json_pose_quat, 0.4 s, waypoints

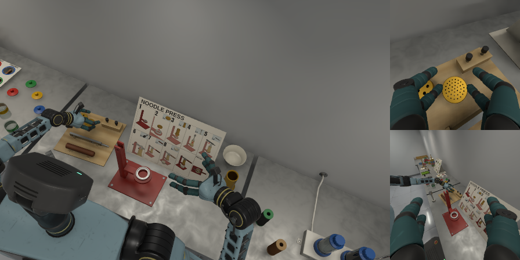R 310 -277 472, 55 75 -35, 79 -61 -8, 112, tips 19 -66 131, 19 66 131, -19 66 131, -19 -66 131. L 637 253 76, 60 -38 -71, -54 -84 0, 62, tips 19 39 131, 19 -39 131, -19 -30 132, -19 30 132. Base. Camera -96 -274 1281, 57 1 -82, 21 -97 13
{"right": {"position": [0.310, -0.277, 0.472], "rotation": [0.279, -0.749, -0.340, -0.495], "gripper": 0.112, "thumb": [0.019, -0.066, 0.131], "index": [0.019, 0.066, 0.131], "middle": [-0.019, 0.066, 0.131], "ring": [-0.019, -0.066, 0.131]}, "left": {"position": [0.637, 0.253, 0.076], "rotation": [0.108, 0.887, -0.258, 0.367], "gripper": 0.062, "thumb": [0.019, 0.039, 0.131], "index": [0.019, -0.039, 0.131], "middle": [-0.019, -0.030, 0.132], "ring": [-0.019, 0.030, 0.132]}, "base": [0.000, 0.000, 0.000]}

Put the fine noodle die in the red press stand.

{"right": {"position": [0.309, -0.277, 0.472]}, "left": {"position": [0.633, 0.215, 0.109], "rotation": [0.105, 0.888, -0.251, 0.372], "middle": [-0.019, -0.014, 0.128], "ring": [-0.019, 0.013, 0.128]}}
